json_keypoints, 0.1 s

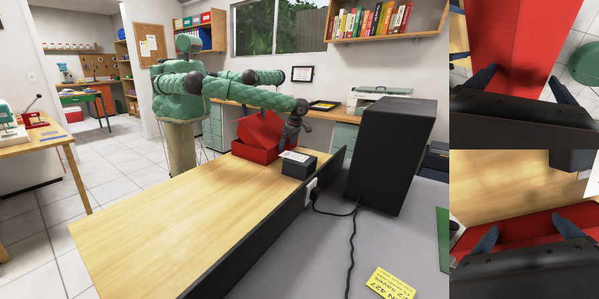R 963 -90 62, -21 0 -98, 0 -100 0, 110. L 741 -73 183, 18 0 -98, -98 -1 -18, 110. Base. Camera 1409 -1026 468, -63 67 -39, 73 68 -2
{"right": {"points": [988.4, -90.1, 179.6, 963.2, -25.1, 62.2, 963.5, -155.1, 62.1]}, "left": {"points": [719.6, -73.2, 301.6, 677.1, -73.4, 171.9, 805.0, -72.5, 195.1]}, "base": [0.0, 0.0, 0.000]}

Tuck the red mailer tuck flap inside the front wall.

{"right": {"points": [988.4, -90.0, 179.4, 963.3, -25.1, 62.0, 963.6, -155.0, 62.0]}, "left": {"points": [732.2, -73.2, 307.2, 677.6, -73.9, 182.2, 807.1, -73.0, 193.1]}}
